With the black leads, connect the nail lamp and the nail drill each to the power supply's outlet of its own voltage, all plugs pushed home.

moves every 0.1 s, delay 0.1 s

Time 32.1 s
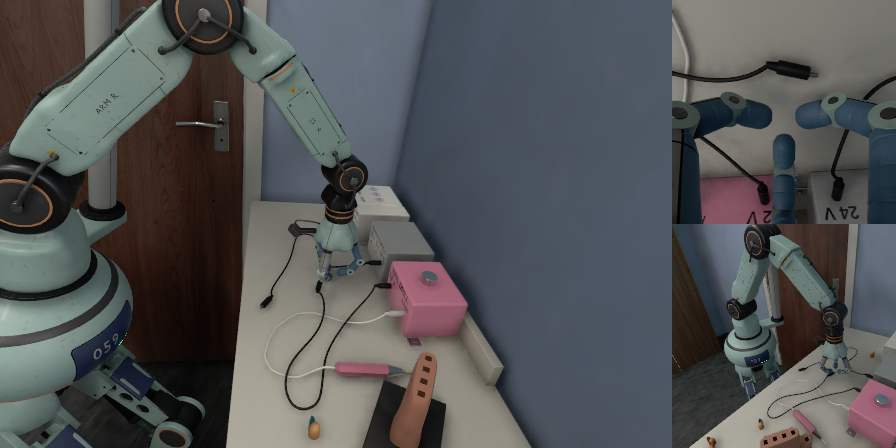C529 R511628425502600502536497593021t500481632i516509633m484509632e453504400

R489502503498483501500
R492502502499488501500
R495501501499492500500
R497501501499496500500
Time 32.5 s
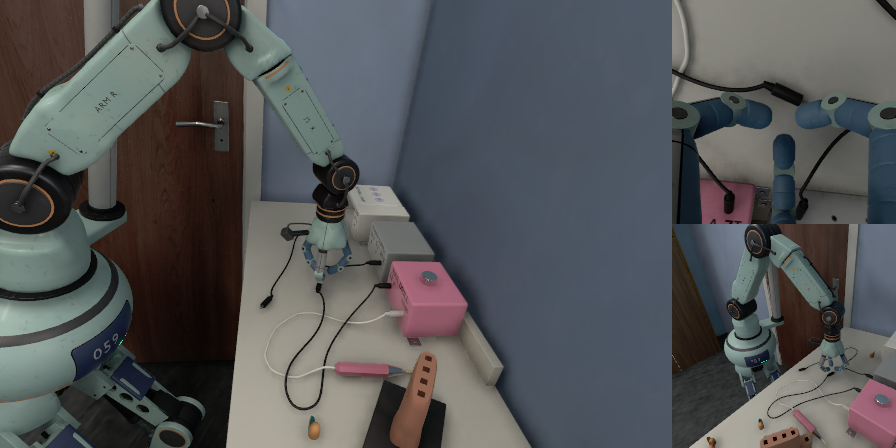C529 R507629426500600500515500599021t500481632i516509633m484509632e453503401

hold
hold
hold
R500505494t500502499i498499499m502499499
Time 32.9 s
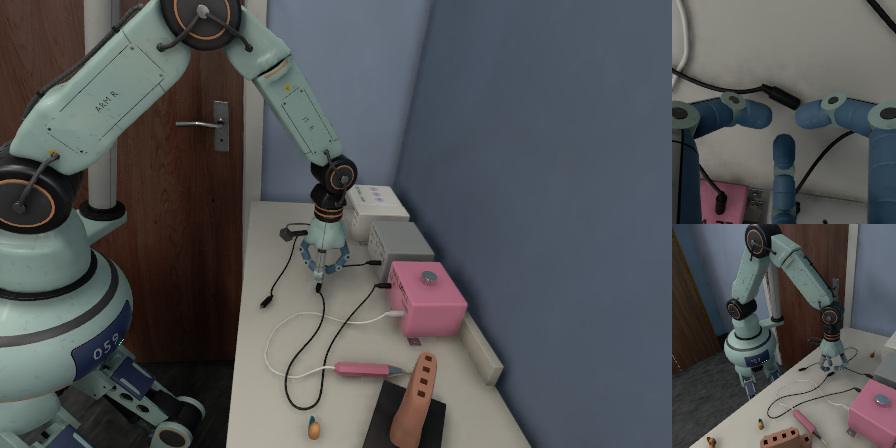C529 R506629426500600500513500599021t500481632i516509633m484509632e453503402

R499511489t500504498i495497497m505497497
R499516487t500501499i499499499m501499499
R499519487500501500500t500502499i497498498m503498498
R499518492t500499501i500500501m499500501
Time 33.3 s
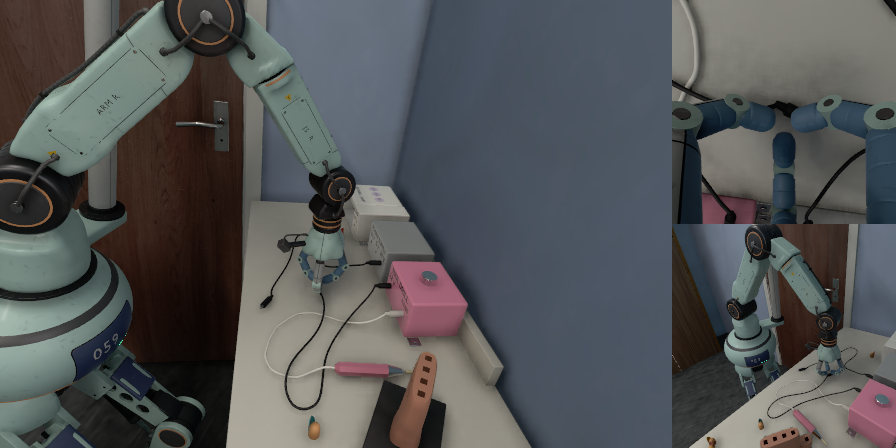C529 R506636421500600500513500599015t500484631i513507631m487507631e455506400

R500514497t500502500i498499499m502499499
R500507499t500504499i495497498m505497498
Rt500500501i502501502m499501502
R500500500
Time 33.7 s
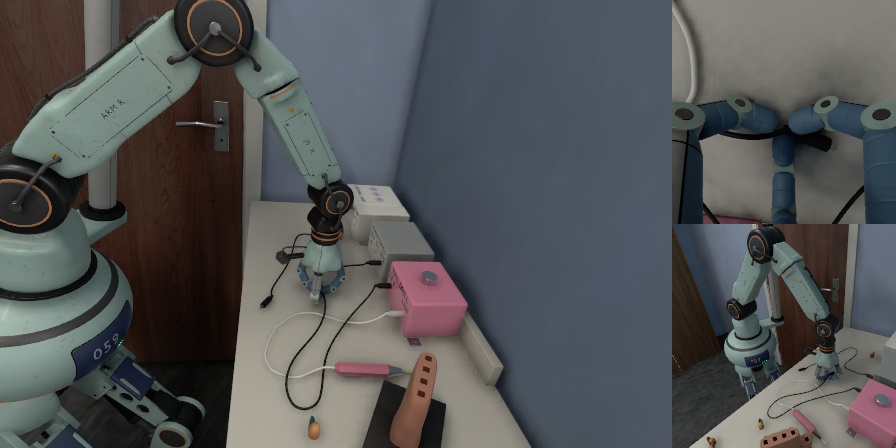C529 R506639420500600500514500599009t500486631i511506630m489506630e457508400

Ri504503503m496503503
Rm498501501
hold
hold
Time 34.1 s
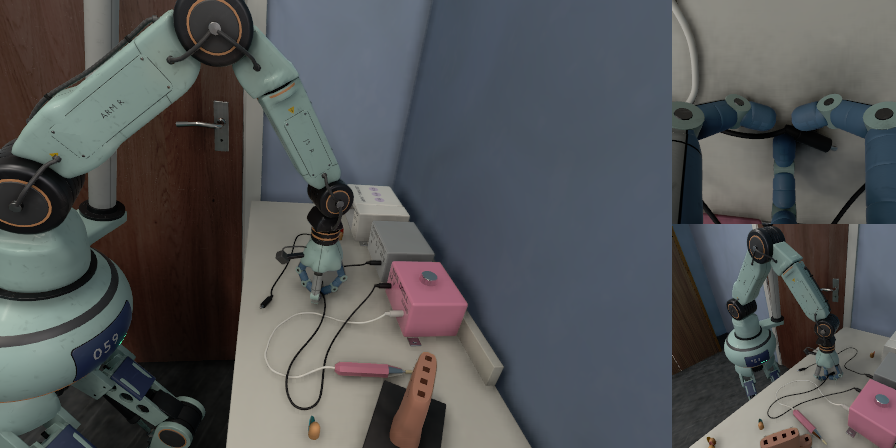C529 R506639420500600500514500599015t500484632i513508632m487508632e457508400

Rm499501501
Rt500501501i500500501m500500501
Rt500505500i496498500m504498500
hold
